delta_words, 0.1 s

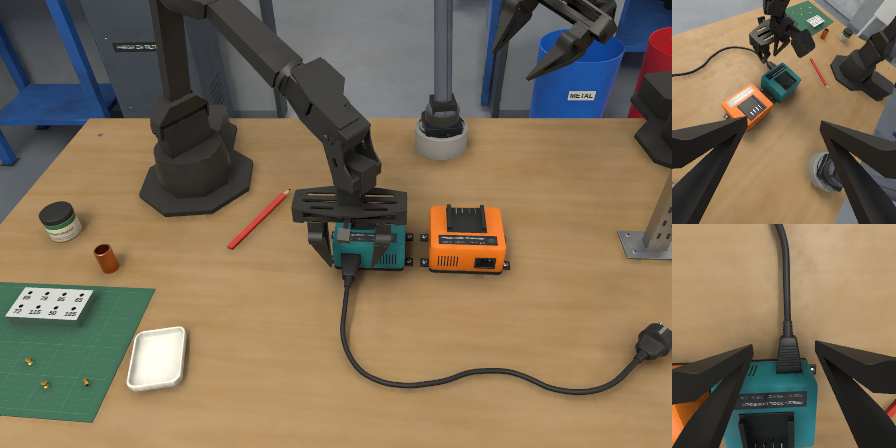R -17 556 545, -3 100 -3, -100 -2 9, 56. L 226 355 715, -64 73 -23, -53 -21 82, 66. Camera 617, -5 67 74, 100 7 0

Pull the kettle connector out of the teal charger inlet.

R left 2 down 9 away 1 tipaway 1 tipright 1 close 16 L right 0
